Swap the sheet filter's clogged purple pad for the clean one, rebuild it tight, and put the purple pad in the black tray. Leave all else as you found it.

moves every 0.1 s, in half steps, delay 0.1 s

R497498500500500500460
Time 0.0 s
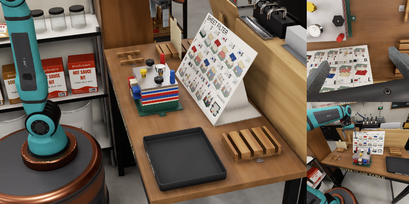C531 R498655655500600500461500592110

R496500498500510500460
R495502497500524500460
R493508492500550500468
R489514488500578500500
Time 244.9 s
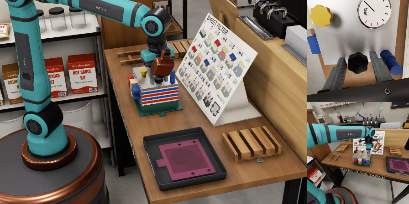C531 R496693601500600500589500546044

R498498501500358500500
R498498501499358498500
R498496501500358497500
R497496500502358499500
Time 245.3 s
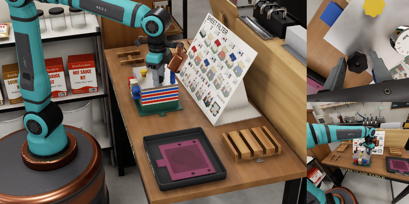C531 R496693601500600500528500596044

R497496500500356500500
R497498500500356500500
R497498503500356500500
R497498503500358500500
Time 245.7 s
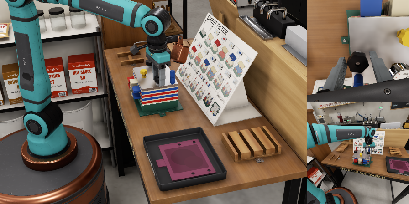C531 R496693601500600500449500586044

R498498501500358500500
R497496500500358500500
R497496500500358500500
R497496500500358500500
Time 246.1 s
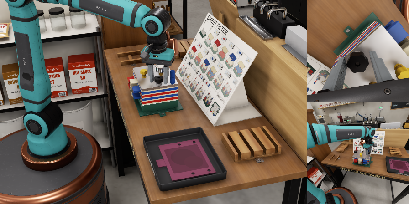C531 R496693601500600500402500522044

R498498501500358500500
R498498501500358500500
R498498501500360500460
R498498501500394500460
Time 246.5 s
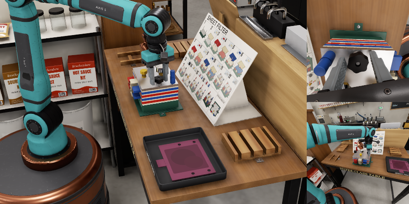C531 R496693601500600500417500444044

R497498500500438500465
R498498501
hold
hold
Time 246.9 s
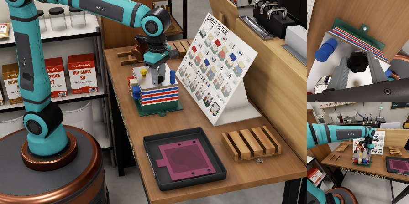C531 R496693601500600500443500418034

hold
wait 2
R498498501500544500500
R498498501500590500500
R498498501500626500500
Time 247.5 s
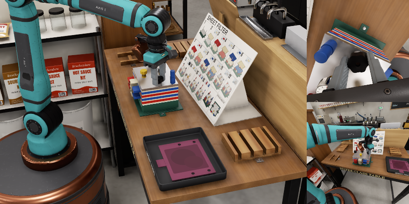C531 R496693601500600500434500425034

R498498501500640500500
R498498501500642500500
R498498501500642500500
R498498501500642500500
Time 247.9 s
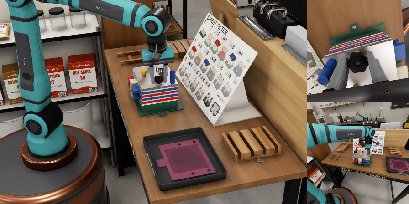C531 R496693601500600500400500493034

R498498501500644500500
R498498501500644500500
R498498501500642500500
R498498501500642500500
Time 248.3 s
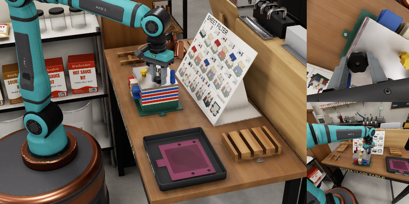C531 R496693601500600500427500568034

R498498501502642499500
R497498503502644499500
R497498503502644499500
R497498503502642499500
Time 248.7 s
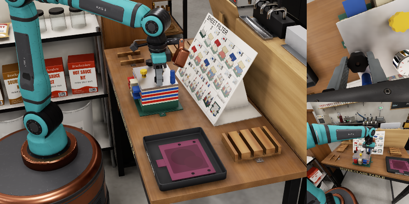C531 R496693601500600500499500600034

R497498503502642499500
R497498503502642499500
R497498503502644499500
R497498503502644499500
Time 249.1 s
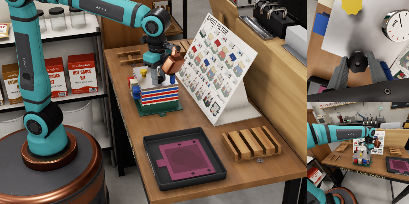C531 R496693601500600500572500569034

R497498503502642499500
R497498503502642499500
R497498503502642499500
R497498503502644499500
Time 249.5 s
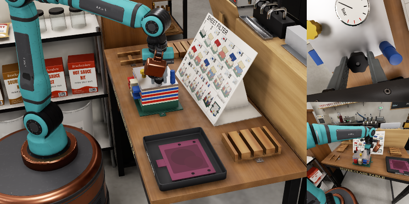C531 R496693601500600500600500495034

R498498501502644499500
R498498501502642499500
R498498501500642500500
R498498501500642500500
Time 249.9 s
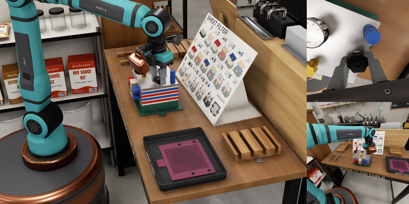C531 R496693601500600500565500424034

R498498501500644500500
R498498501500622500510
R498498501500580500500
hold
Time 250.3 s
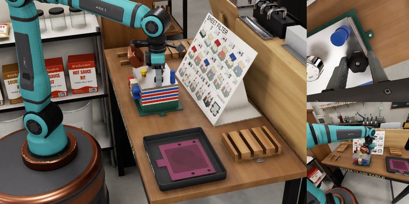C531 R496694601500600500494500400044

hold
R496498501500482500500
R496498501499438498500
R498496501499396498500
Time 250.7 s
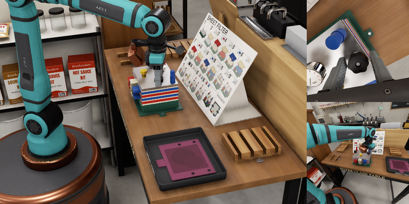C531 R496694601500600500490500401044

R498496501500370500500
R498496501500360500500
R498498501500358500500
R496498501499358498500
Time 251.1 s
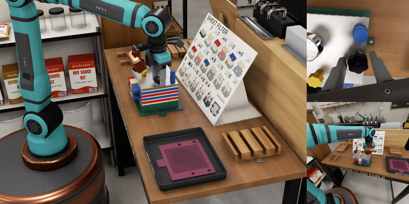C531 R496694601500600500558500418044

R496498501499358498500
R497496500499358498500
R498496501500356500500
R498498501500356500500
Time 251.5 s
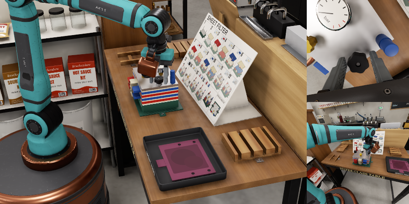C531 R496694601500600500599500486044

R498498501500358500500
R497498500499358498500
R497496500499358498500
R496496501500358497500
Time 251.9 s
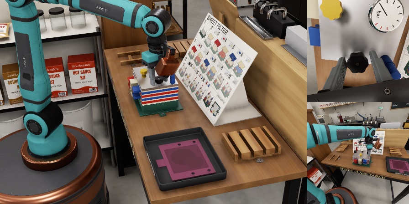C531 R496694601500600500578500563044

R497496503500358500500
R498498501500356500500
R498498501500356500500
R497498500500356500500
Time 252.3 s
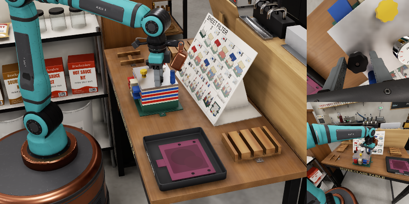C531 R496694601500600500508500600044

R497496500502358499500
R497496500502358499500
R498498501500358500500
R498498501499358498500
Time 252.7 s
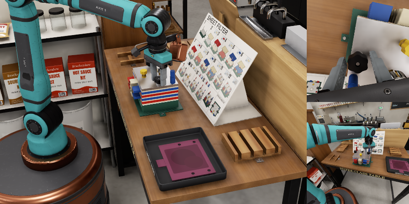C531 R496693601500600500433500574044

R498498501500358500500
R497496500500358500500
R497496500500358500500
R498498501500356500500
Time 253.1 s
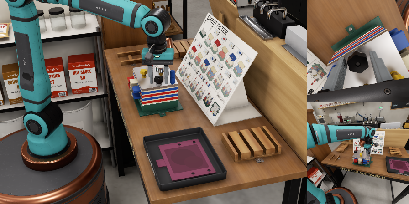C531 R496694601500600500400500502044

R497498503500356500500
R498498501500360500460
R497496500500394500460
R498496501500438500490
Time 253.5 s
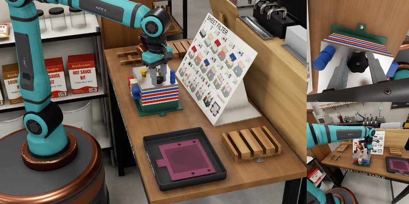C531 R496694601500600500430500429034

R498496501500476500490
R498496501500494500490
hold
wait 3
R498496501500546500500
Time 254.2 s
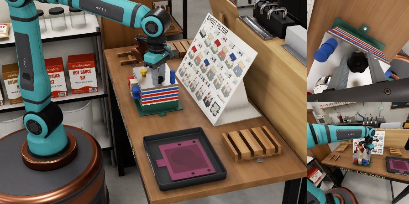C531 R496694601500600500443500418033

R498496501500592500500
R498496501500630500500
R498496501500642500500
R498496501500644500500
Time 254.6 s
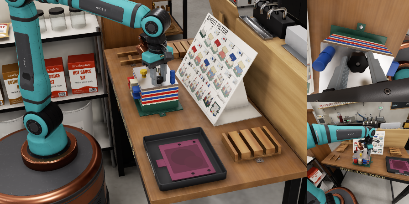C531 R496694601500600500416500446033

R498496501500646500500
R498496501500646500500
R498496501500646500500
R498496501500646500500
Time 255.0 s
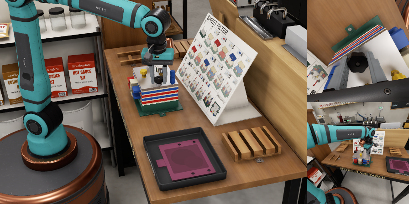C531 R496694601500600500403500526033

R498496501500646500500
R498496501501646502500
R497496503503646500500
R497496503502646499500
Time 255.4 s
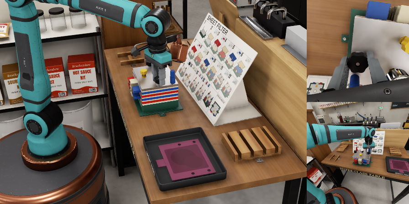C531 R496694601500600500454500589033

R497496503502646499500
R497496503502646499500
R497496503502646499500
R497496503502646499500
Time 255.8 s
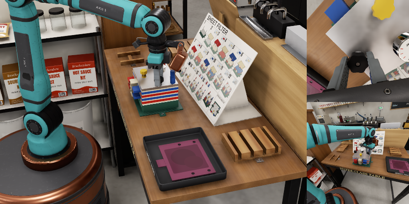C531 R496694601500600499535501594033

R497496503502646499500
R497496503502646499500
R497496503502642499500
R497496503502620499500
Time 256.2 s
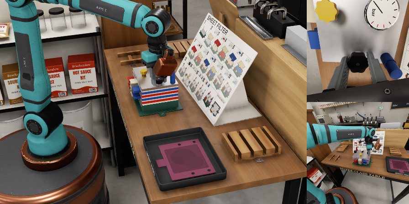C531 R496694601499600499593501537033

R497496503502596499500
R497496503502578499500
R498496501500568497500
R498496501500554497500
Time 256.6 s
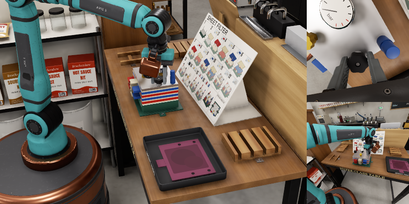C531 R496694601499600500597501478033

R498496501500540497500
R498496501500530497500
R498496501500526497500
R498496501500524497500
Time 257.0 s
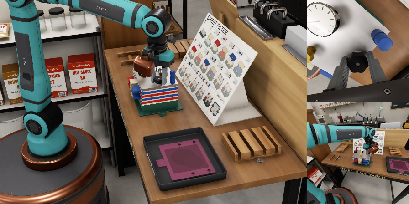C531 R496694601499600500589501454033

R498496501500524497500
R498496501500522497500
R498496501500522497500
R498496501499524498500
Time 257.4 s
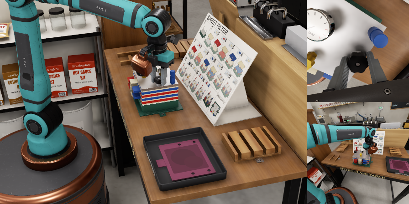C531 R496694601500600500582501443033

R498496501499524498500
R498496501499524498500
R498496501499524498500
R498496501499524498500
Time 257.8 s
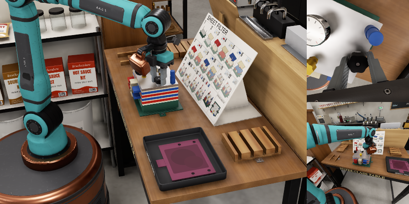C531 R496694601500600500575500434033

R498496501499524498500
R498496501499524498500
R498496501500524500500
R498496501500526500500
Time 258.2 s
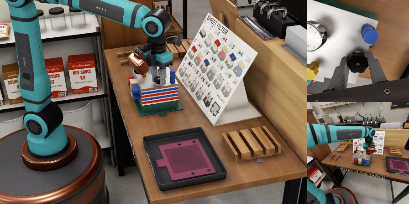C531 R496694601500600500566500425033

R498496501500526500500
R498496501500524500500
R498496501500524500500
R498496501500524500500
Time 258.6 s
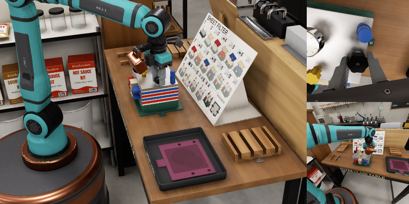C531 R496694601500600500556500417033

R498496501500526500500
R498496501502526499500
R498496501500524497500
R498496501500524500500
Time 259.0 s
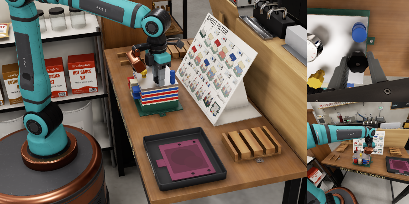C531 R496694601500600500546500411033

R498496501500524500500
R498496501500526500500
R498496501500526500500
R498496501500526500500
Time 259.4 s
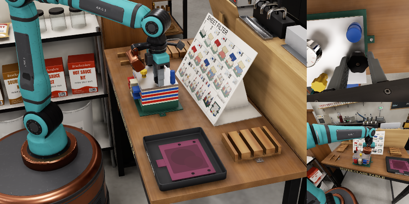C531 R496694601500600500535500406033

R498496501502524499500
R498498501500496500500
hold
hold
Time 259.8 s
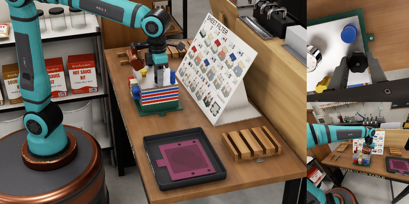C531 R496694601500600500525500403033

hold
hold
R498498501500496500511
hold
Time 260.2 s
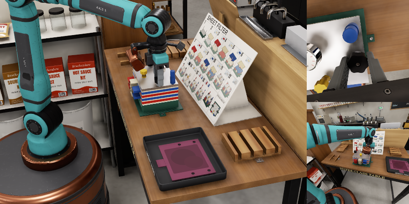C531 R496694601500600500529500404033

hold
R496496501
R496496501500490500500
R496496501500454500500
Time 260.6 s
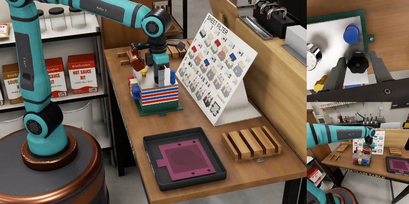C531 R496694601499600500530500405044

R497498500500414500500
R497498500500386500500
R498498501500374500500
R498496501502370499500
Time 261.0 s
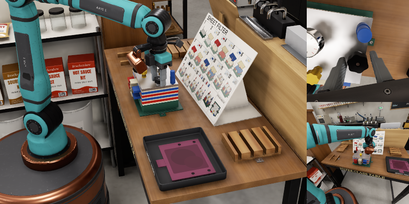C531 R496694601499600500563501423044

R498496501502370499500
R497498500500370497500
R496498501499378498500
R496498501499414498500
